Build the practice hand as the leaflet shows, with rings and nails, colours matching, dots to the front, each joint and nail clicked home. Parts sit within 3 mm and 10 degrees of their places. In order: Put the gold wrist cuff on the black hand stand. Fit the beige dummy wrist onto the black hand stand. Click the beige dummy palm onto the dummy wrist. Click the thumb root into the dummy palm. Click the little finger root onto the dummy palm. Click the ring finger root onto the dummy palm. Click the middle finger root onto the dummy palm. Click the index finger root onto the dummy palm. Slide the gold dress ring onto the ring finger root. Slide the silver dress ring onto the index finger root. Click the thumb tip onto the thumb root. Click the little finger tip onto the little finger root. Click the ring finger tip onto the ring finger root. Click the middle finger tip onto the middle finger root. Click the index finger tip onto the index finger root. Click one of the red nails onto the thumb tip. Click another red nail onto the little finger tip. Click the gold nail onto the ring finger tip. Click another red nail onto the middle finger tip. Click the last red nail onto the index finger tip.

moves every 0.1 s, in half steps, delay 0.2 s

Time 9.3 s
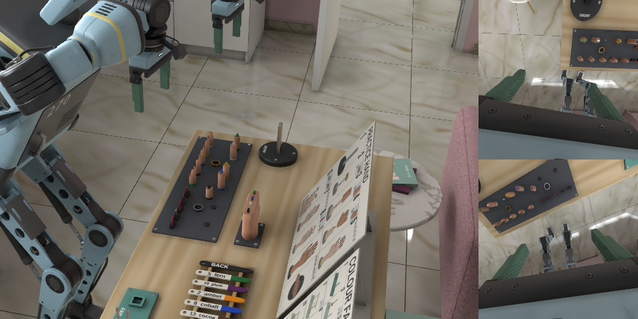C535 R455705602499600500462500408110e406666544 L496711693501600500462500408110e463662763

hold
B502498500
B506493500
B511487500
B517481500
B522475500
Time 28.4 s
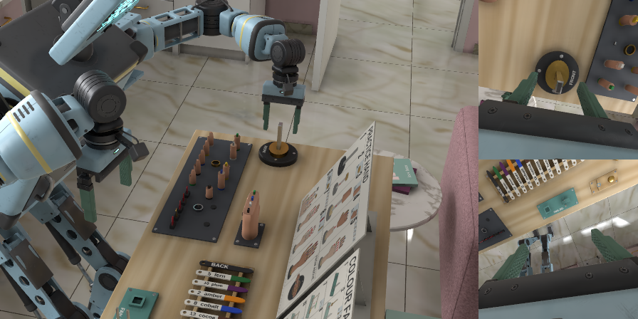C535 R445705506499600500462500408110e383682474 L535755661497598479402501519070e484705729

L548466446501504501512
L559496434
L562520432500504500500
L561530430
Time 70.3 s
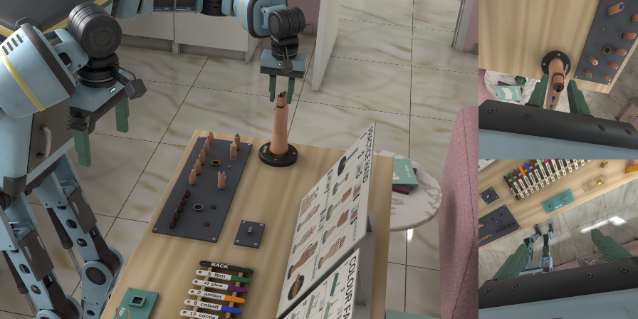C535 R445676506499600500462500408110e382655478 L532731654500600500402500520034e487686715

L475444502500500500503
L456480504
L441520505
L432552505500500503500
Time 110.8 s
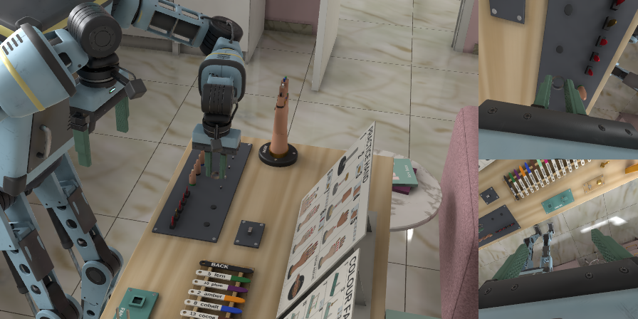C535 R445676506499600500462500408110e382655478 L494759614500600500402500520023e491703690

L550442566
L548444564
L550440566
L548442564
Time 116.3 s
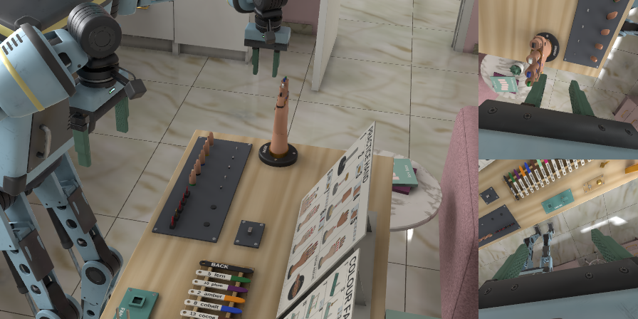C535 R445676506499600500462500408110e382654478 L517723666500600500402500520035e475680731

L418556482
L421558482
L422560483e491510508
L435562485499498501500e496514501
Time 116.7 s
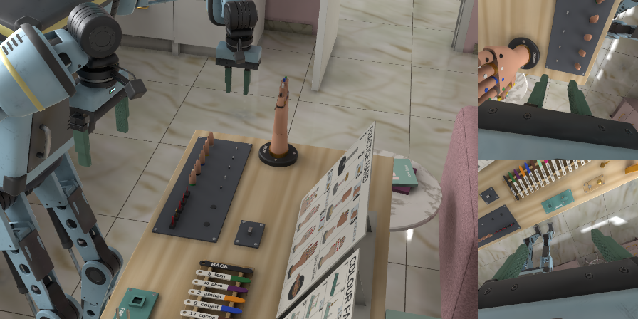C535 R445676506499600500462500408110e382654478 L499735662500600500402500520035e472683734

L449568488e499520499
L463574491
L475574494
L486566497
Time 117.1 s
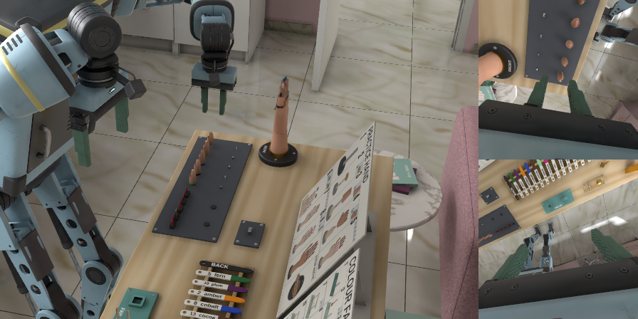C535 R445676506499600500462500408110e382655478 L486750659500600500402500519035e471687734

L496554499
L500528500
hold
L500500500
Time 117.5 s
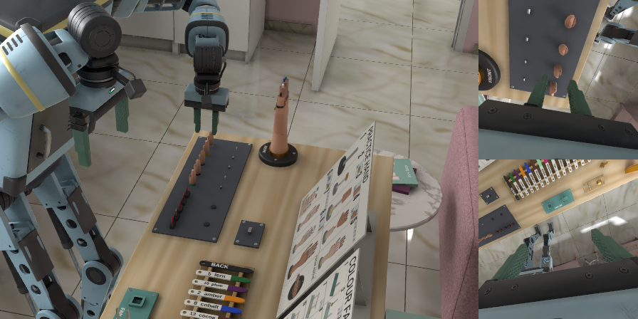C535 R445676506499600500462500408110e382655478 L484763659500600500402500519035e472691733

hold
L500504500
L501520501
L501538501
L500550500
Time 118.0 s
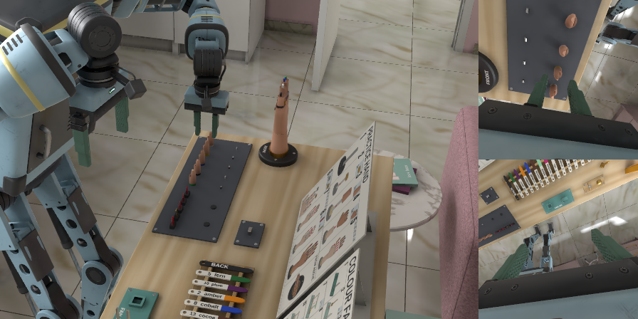C535 R445676506499600500462500408110e382655478 L484764659500600500402500519035e472692733

L500552500
L499540501
L500526500
L500514500
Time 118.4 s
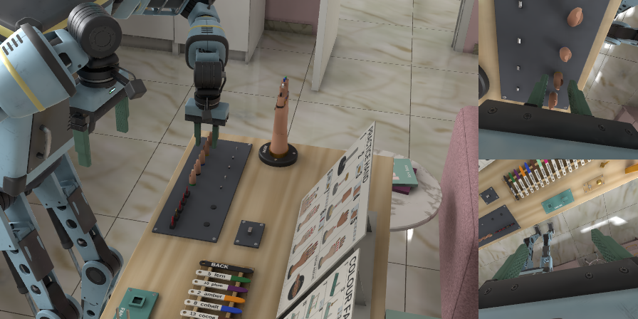C535 R445676506499600500462500408110e382655478 L484774659499600500402500519035e472696731

hold
hold
L500498500500500500465
hold
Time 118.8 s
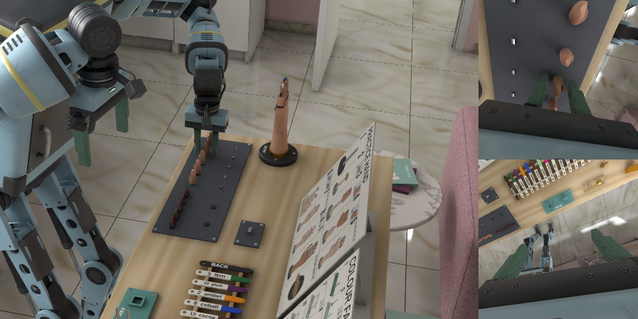C535 R445676506499600500462500408110e382655478 L484777659500600500402500519035e472697731

hold
hold
hold
hold
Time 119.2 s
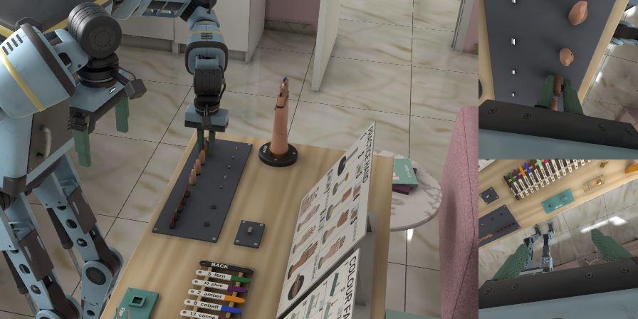C535 R445676506499600500462500408110e382655478 L484777659500600500402500519016e472697731

L500486500
L504470501
L520450506
L538436513
L553426521
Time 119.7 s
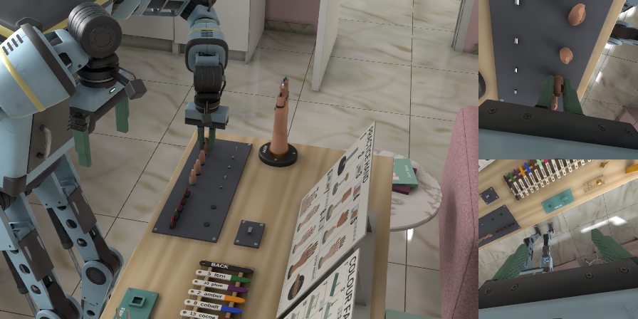C535 R445676506499600500462500408110e382655478 L485772659500600500402500519016e471694732

L563422525
L567420527
L569420525e501466504
L569422525
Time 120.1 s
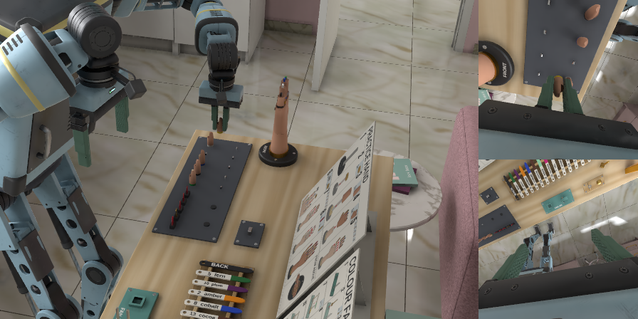C535 R445676506499600500462500408110e382655478 L497755664500600500402500519016e470686735

L569420525
L566424525
L568420524
L569420525
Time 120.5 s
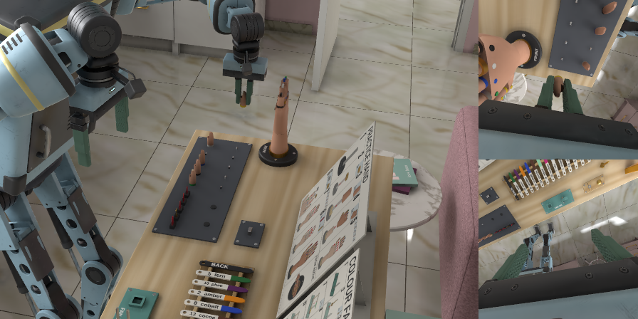C535 R445676506499600500462500408110e382654478 L512738669499600499402500519016e472681735

L569422525
L569428525501498499500
L568442524
L555488519
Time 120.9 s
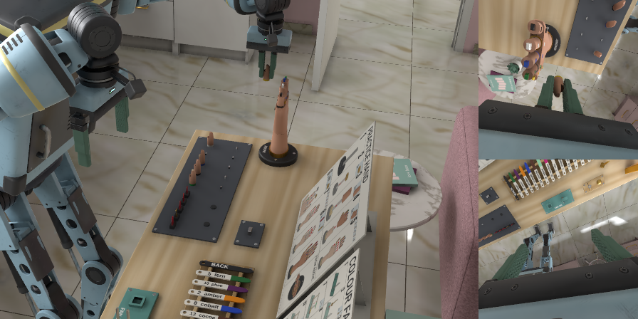C535 R445676506499600500462500408110e382654478 L527720675499600499402499519016e476678730

L538538513500500500500
L520568509e500512500
L506576503
L500562500
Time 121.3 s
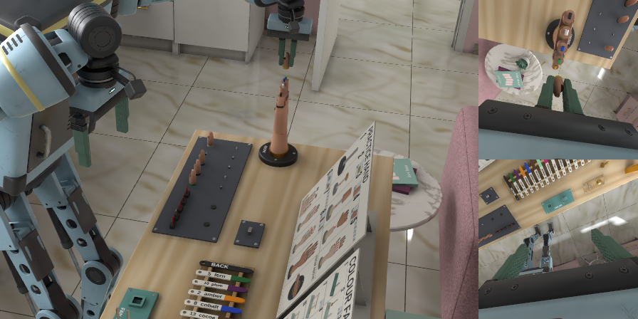C535 R445676506499600500462500408110e382654478 L537721679499600500402499518016e479679727

L499542499
L500520500
L500506500
hold
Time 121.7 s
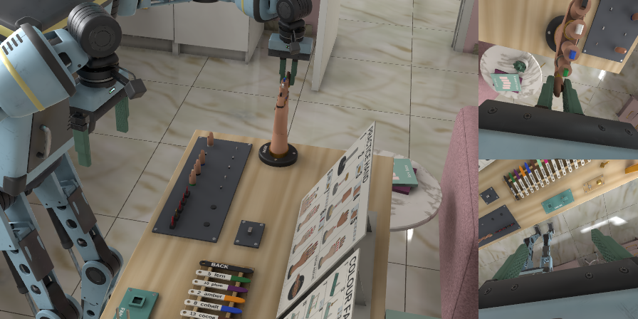C535 R445676506499600500462500408110e382654478 L538733679499600500402499518016e478682728

hold
L499508501
L499514501500498500500
L499514501
L500512500
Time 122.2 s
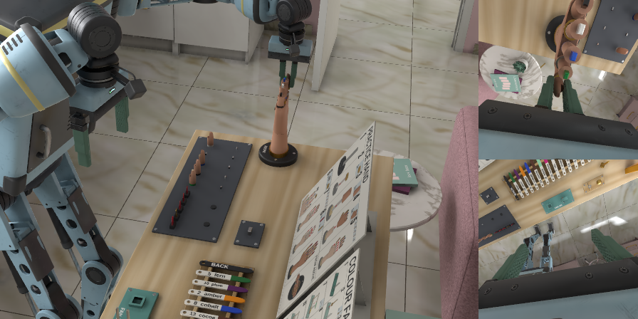C535 R445676506499600500462500408110e382654478 L537734679499600500402499518016e478682728

L500512500
L500514500
hold
hold
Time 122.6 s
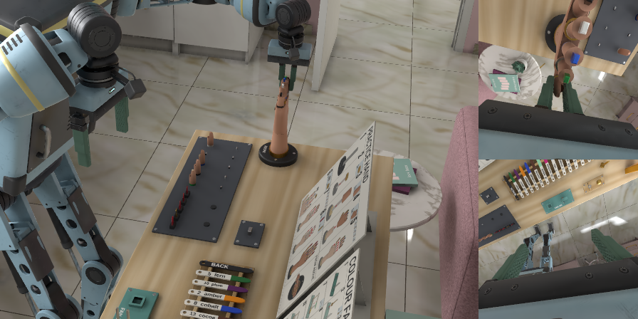C535 R445676506499600500462500408110e382654478 L537736679500600500402500517016e478683728

hold
L500520500
L500528500
L500528500
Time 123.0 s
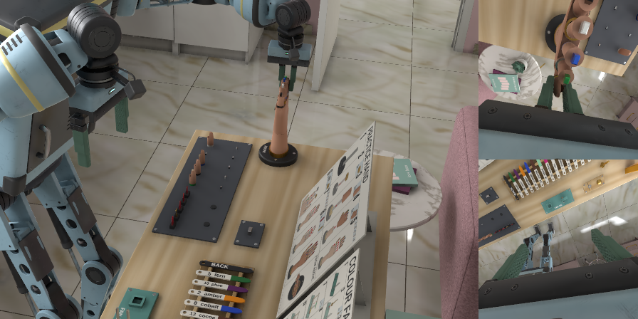C535 R445676506499600500462500408110e382654478 L537737679500600500402500517016e478683728

hold
hold
hold
L500510500
L500500500
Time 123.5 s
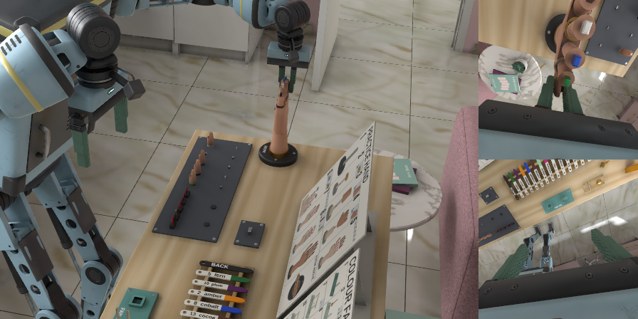C535 R445676506499600500462500408110e382654478 L537738679500600500402500517016e478683728

L500498500
hold
hold
L500498500
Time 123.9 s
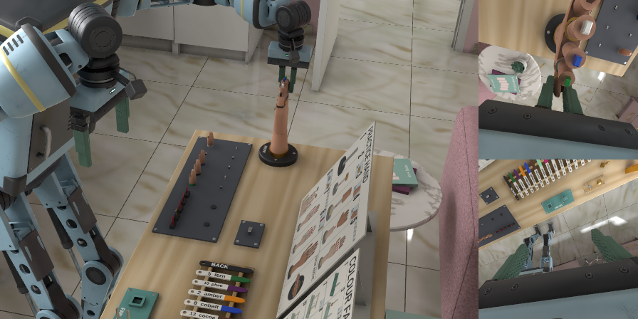C535 R445676506499600500462500408110e382654478 L537738679499600500402499518016e478683728

L500498500500500500517
hold
hold
hold
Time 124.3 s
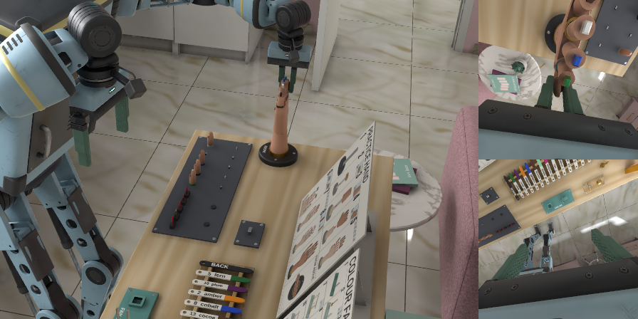C535 R445676506499600500462500408110e382654478 L538737679500600500402500518032e478683728

hold
hold
L500474500
L500446500
L499422499
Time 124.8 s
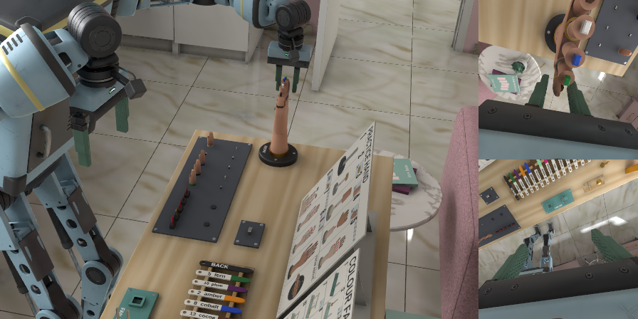C535 R445676506499600500462500408110e382654478 L537735679499600500402499518033e478682728

L493410496
L480420486
L466448474e501480501
L448490461
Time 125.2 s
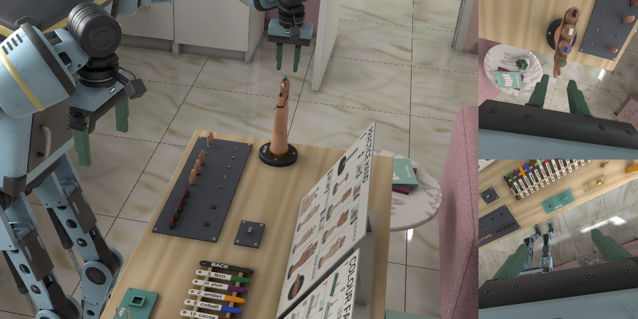C535 R445676506499600500462500408110e382654478 L536717678500600499402500517033e479678728

L436526454
L432550449500502500500
L433558451500502500503
L433562451
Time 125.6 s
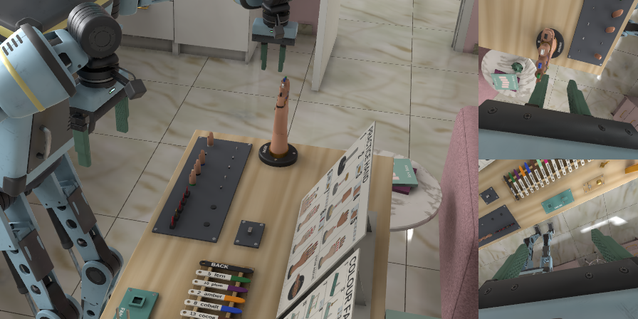C535 R445676506499600500462500408110e382655478 L523720668500600500402500518033e478678729

L433560451
L432560449
L434560449
L433562451500502500500
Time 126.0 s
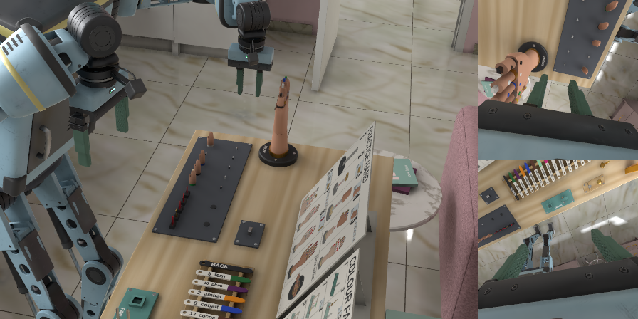C535 R445676506499600500462500408110e382655478 L508734657500600500402500518036e478683728

L433560451e515524475
L436558451
L436558451
L433560451
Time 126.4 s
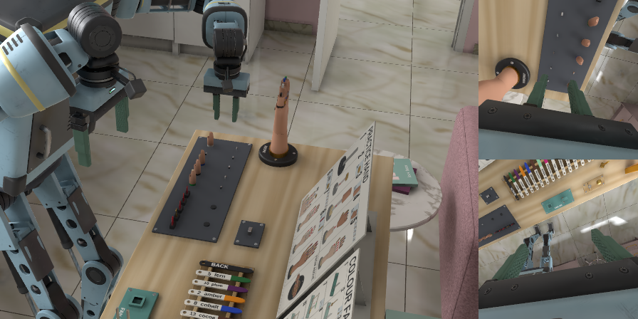C535 R445676506499600500462500408110e382654478 L493747646501600500402501519036e481690722

L436558454
L454552467
L472544480
L487526490
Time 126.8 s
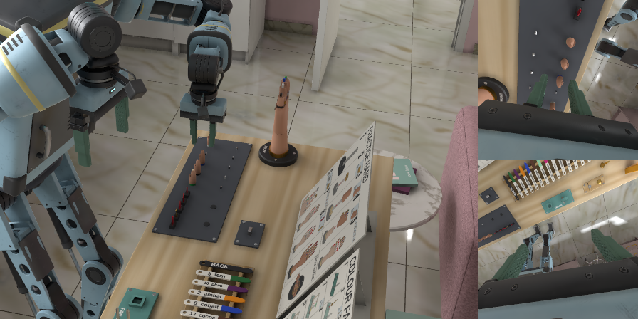C535 R445676506499600500462500408110e382654478 L481760636500600500402500519036e484699713

hold
hold
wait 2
L501520501500502500500
L501540501
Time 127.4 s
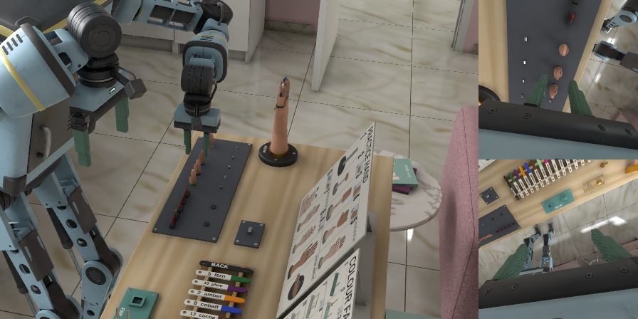C535 R445676506499600500462500408110e382654478 L479763635500600500402500519036e484701712

L500552500
L499552499
L499540499
L500526500
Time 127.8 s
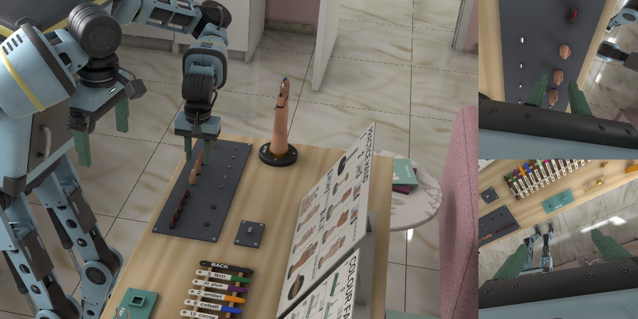C535 R445676506499600500462500408110e382655478 L479772635500600500402500520036e482706711

L500514500
hold
hold
L500498500500500500464
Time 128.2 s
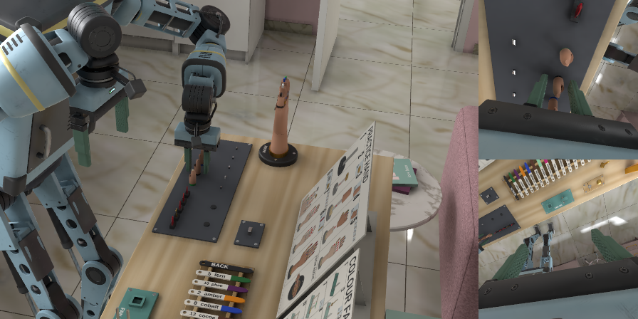C535 R445676506499600500462500408110e382654478 L479777635500600500402500520036e482707711

hold
hold
hold
hold
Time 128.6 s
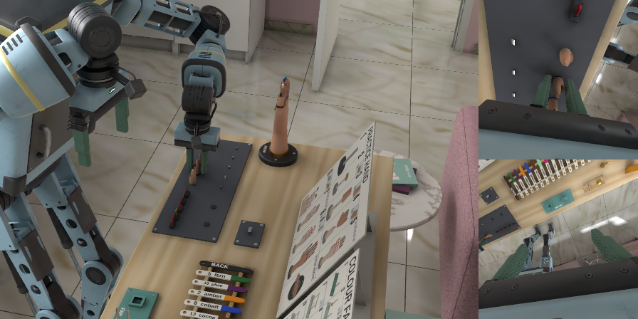C535 R445676506499600500462500408110e382654478 L479777635500600500402500520017e482707711

hold
L500488500
L501472501
L506448503
L513430504e511462509
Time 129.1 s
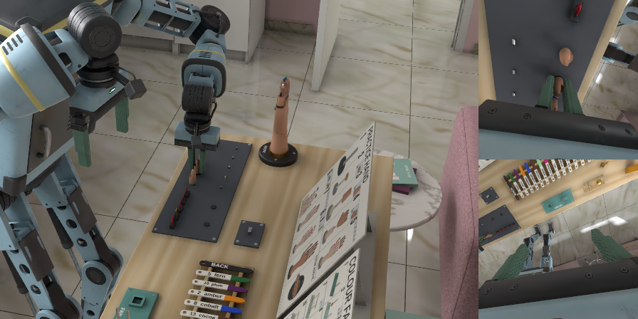C535 R445676506499600500462500408110e382654478 L479775635500600500402500520016e482706711

L531420509
L549422516
L563426522
L572432525
